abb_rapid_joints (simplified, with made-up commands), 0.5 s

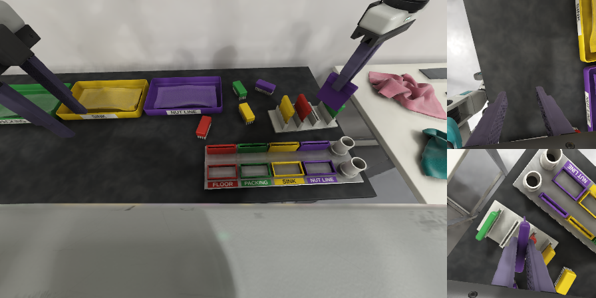R joints 102 52 -87 86 96 -102 2, 504 -321 188, 0 0 -100, -54 84 0, 15. L joints 106 70 -78 121 109 -109 -35, 347 311 221, 0 0 -100, 100 1 0, 50. Torso joints 363. Base. Head 0 60. Camera 137 0 465, 50 0 -87, 0 -100 0
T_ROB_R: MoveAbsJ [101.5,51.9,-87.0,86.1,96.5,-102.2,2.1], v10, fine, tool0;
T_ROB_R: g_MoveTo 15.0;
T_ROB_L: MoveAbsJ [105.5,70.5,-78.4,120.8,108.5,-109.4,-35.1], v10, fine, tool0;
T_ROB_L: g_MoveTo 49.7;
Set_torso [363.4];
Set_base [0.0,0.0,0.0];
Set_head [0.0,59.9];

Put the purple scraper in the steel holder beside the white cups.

T_ROB_R: MoveAbsJ [101.6,55.2,-85.9,94.2,98.0,-103.2,-11.0], v80, fine, tool0;
T_ROB_R: g_MoveTo 0.0;
